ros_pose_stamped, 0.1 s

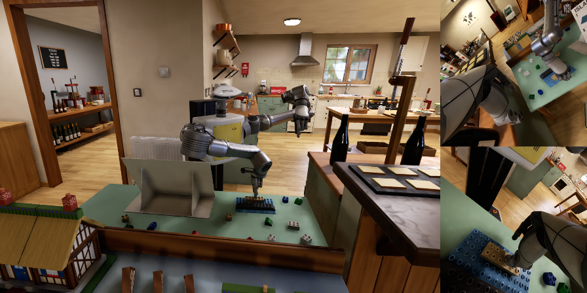R 413 -51 41, 5 -3 -100, -74 67 -6, 25, tips 14 22 134, 16 80 135, 7 47 80, -11 44 71. L 462 201 338, 0 0 -100, -71 70 0, 34, tips 13 -16 134, 16 -85 135, 7 -47 80, -11 -44 71. Base. Camera 1141 -848 637, -75 58 -30, 61 79 0
right_pose: {position: {x: 0.4132, y: -0.0507, z: 0.0411}, orientation: {x: -0.408, y: 0.912, z: -0.026, w: 0.018}}
right_gripper: {position: 0.0245}
right_thumb: {thumb_x: 0.0140, thumb_y: 0.0223, thumb_z: 0.1339}
right_index: {index_x: 0.0162, index_y: 0.0796, index_z: 0.1354}
right_middle: {middle_x: 0.0071, middle_y: 0.0466, middle_z: 0.0796}
right_ring: {ring_x: -0.0108, ring_y: 0.0435, ring_z: 0.0711}
left_pose: {position: {x: 0.4622, y: 0.2013, z: 0.3377}, orientation: {x: 0.384, y: -0.923, z: 0.001, w: 0.002}}
left_gripper: {position: 0.0342}
left_thumb: {thumb_x: 0.0129, thumb_y: -0.0157, thumb_z: 0.1337}
left_index: {index_x: 0.0164, index_y: -0.0855, index_z: 0.1353}
left_middle: {middle_x: 0.0070, middle_y: -0.0469, middle_z: 0.0803}
left_ring: {ring_x: -0.0110, ring_y: -0.0438, ring_z: 0.0711}
base: {forward: 0.0000, left: 0.0000, turn_left: 0.000}

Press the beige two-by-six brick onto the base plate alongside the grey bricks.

right_pose: {position: {x: 0.4130, y: -0.0510, z: 0.0369}, orientation: {x: -0.408, y: 0.913, z: -0.012, w: 0.010}}
right_gripper: {position: 0.0284}
right_thumb: {thumb_x: 0.0132, thumb_y: 0.0187, thumb_z: 0.1353}
right_index: {index_x: 0.0161, index_y: 0.0795, index_z: 0.1350}
right_middle: {middle_x: 0.0071, middle_y: 0.0466, middle_z: 0.0797}
right_ring: {ring_x: -0.0108, ring_y: 0.0435, ring_z: 0.0712}
left_pose: {position: {x: 0.4626, y: 0.2005, z: 0.3394}, orientation: {x: 0.384, y: -0.923, z: 0.001, w: 0.002}}
left_gripper: {position: 0.0340}
left_thumb: {thumb_x: 0.0130, thumb_y: -0.0155, thumb_z: 0.1337}
left_index: {index_x: 0.0164, index_y: -0.0856, index_z: 0.1353}
left_middle: {middle_x: 0.0069, middle_y: -0.0469, middle_z: 0.0804}
left_ring: {ring_x: -0.0111, ring_y: -0.0441, ring_z: 0.0704}
base: {forward: 0.0004, left: 0.0000, turn_left: 0.000}
